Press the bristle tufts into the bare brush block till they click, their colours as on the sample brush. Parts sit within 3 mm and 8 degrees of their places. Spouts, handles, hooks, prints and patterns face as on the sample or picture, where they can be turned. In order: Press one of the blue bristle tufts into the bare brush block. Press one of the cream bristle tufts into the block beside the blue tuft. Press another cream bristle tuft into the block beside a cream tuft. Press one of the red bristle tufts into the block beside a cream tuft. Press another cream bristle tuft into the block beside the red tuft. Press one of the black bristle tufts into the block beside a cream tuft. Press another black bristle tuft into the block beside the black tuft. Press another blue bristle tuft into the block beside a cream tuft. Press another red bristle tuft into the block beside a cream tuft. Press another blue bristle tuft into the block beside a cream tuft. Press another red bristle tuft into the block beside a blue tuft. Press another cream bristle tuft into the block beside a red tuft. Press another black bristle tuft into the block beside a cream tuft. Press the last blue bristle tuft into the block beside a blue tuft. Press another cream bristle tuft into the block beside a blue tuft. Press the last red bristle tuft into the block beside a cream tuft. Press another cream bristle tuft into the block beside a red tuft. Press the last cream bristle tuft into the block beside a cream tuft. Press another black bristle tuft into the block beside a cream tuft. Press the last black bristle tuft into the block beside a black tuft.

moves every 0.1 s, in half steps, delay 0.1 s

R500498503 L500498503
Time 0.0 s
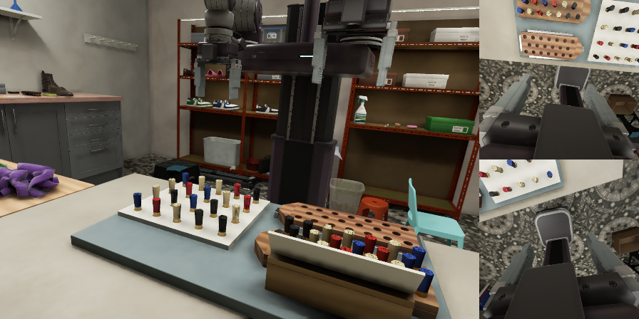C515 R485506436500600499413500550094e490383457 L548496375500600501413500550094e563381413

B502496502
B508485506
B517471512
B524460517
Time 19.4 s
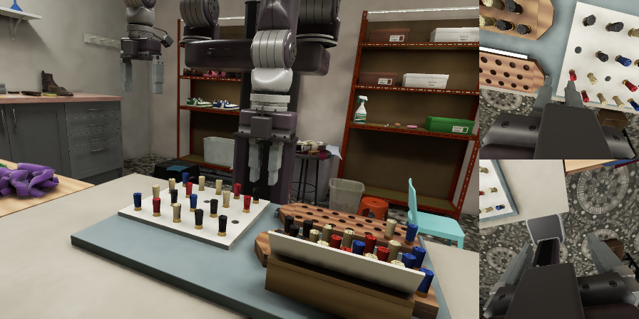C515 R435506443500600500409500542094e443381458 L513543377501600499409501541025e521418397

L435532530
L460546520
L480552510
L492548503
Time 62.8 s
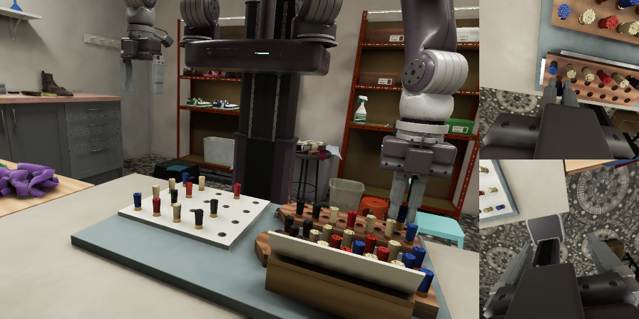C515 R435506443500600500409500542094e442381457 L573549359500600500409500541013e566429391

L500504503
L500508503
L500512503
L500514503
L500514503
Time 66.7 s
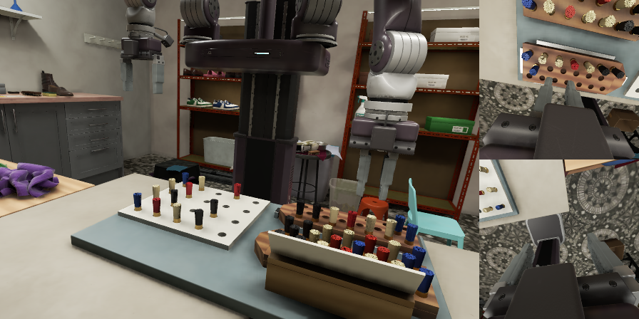C515 R435506443500600500409500542094e442381457 L559542366500600500409500540025e556420394

L400500556
L400498556
L400498556
L400498556
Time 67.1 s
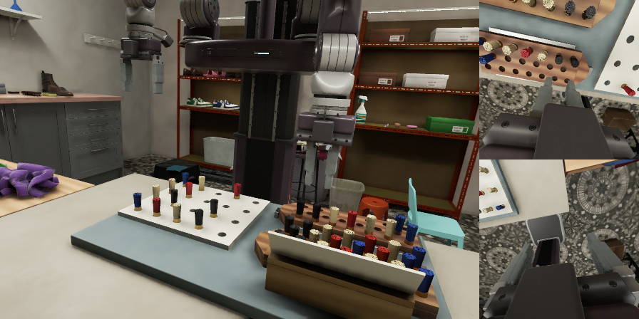C515 R435506443500600500409500542094e442381457 L539542377501600499409501540025e541417397

L400500553
L400502553
L402506552
L415518547
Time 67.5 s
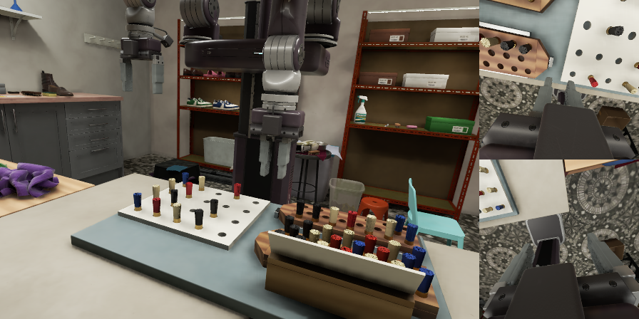C515 R435506443500600500409500542094e442381457 L519542388501600500409501540025e524417403

L434534538
L459546525
L479552513
L492546506
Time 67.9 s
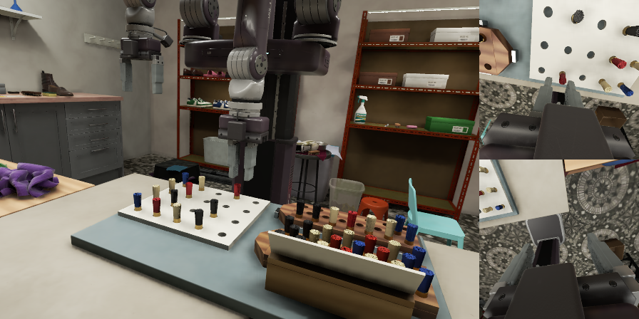C515 R434506443500600500409500542094e442381457 L504549395501600500409501540025e513422408

L497536502
L500518500
hold
L501498502
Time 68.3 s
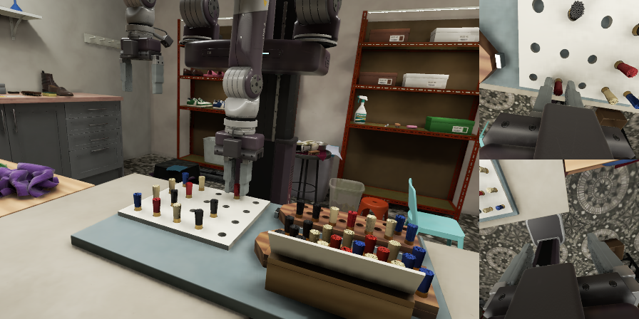C515 R435506443500600500409500542094e442381457 L503557396501600500409501541025e511430407

hold
L501500502500500500475
hold
L501498502
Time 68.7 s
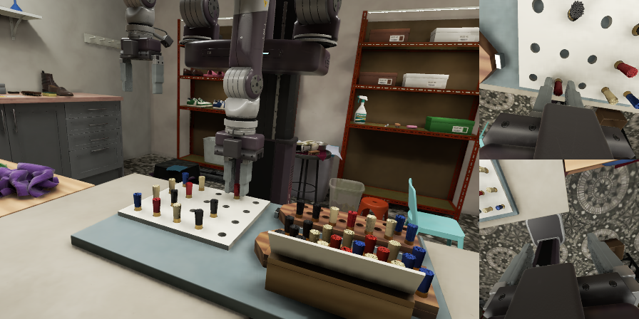C515 R435506443500600500409500542094e442381457 L503557396500600500409500541014e511430407

hold
L501496502
L501480502
L503460500
L510438497
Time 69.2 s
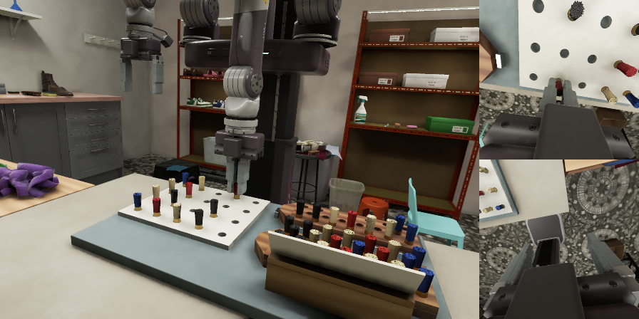C515 R434506443500600500409500542094e442381457 L503555396500600500409500541013e511429407

L523428491
L546440479
L570460466
L584480456
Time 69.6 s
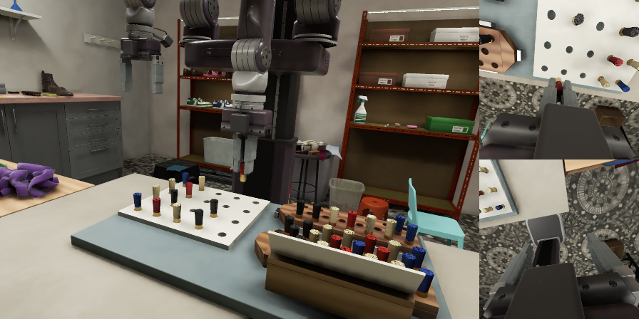C515 R434506444500600500409500542094e442381457 L508542393500600500409500541013e516416407

L591494451
L593500451
L595500453
L593498451
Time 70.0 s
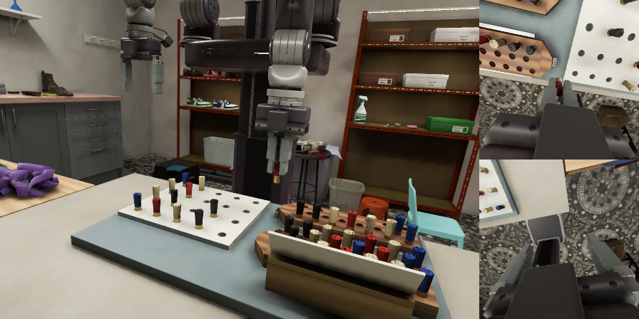C515 R435506443500600500409500542094e442381457 L525540384500600500409500541013e531414401

L593498451
L595498453
L593500451
L593502451
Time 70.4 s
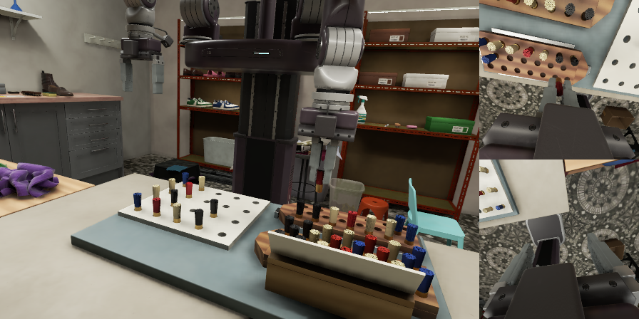C515 R435506443500600500409500542094e442381457 L544540374499600500409499541013e546416396

L590506454
L574518463
L554530473
L533538484
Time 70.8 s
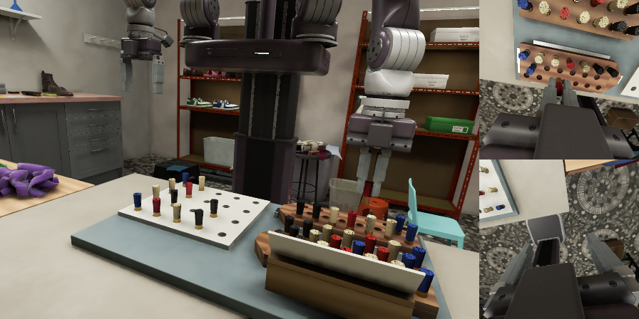C515 R435506443500600500409500542094e442381457 L562542365499600501409499540013e558420393

L515536494
L504522499
hold
hold
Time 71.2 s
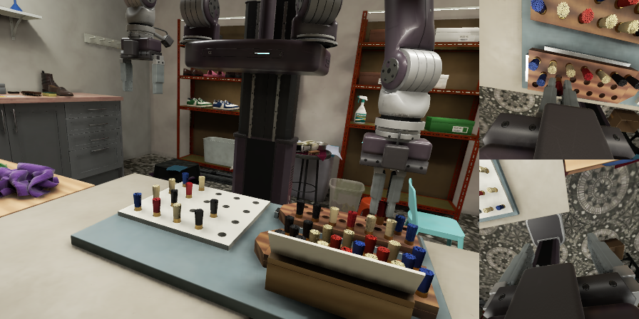C515 R435506443500600500409500542094e442381457 L566549362500600500409500541013e561427391

L500498503
hold
L501504502
L501508502
L500512503
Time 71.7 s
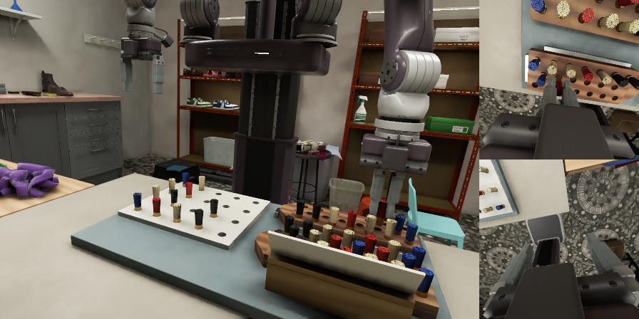C515 R435506443500600500409500542094e442381457 L566550362500600500409500541013e561428391

L500514503
L500514503
L500512503
hold
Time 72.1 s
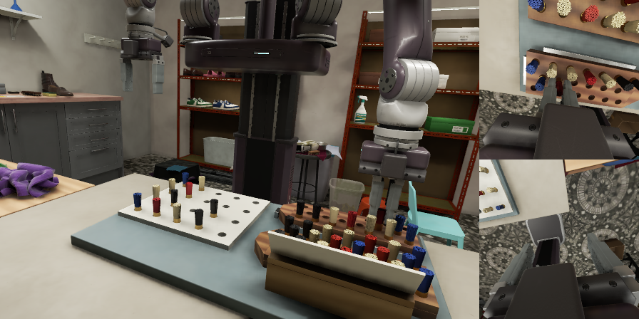C515 R435506443500600500409500542094e442381457 L566553362500600500409500541013e561431391

hold
hold
L500500503500500500510
L500500503500500500506
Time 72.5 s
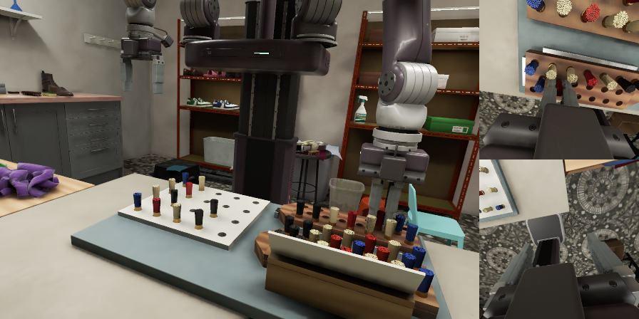C515 R435506443500600500409500542094e442381457 L566553362500600500409500541018e561432391

hold
hold
L500482503
L500454503
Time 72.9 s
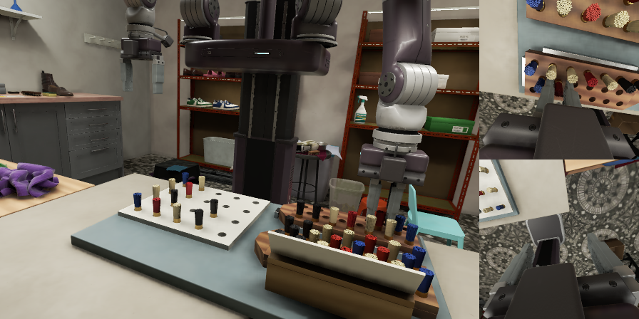C515 R435506443500600500409500542094e442381457 L566554363500600500409500541019e561432391

L500448500
L500466500
L500488503500500500481
L501498502
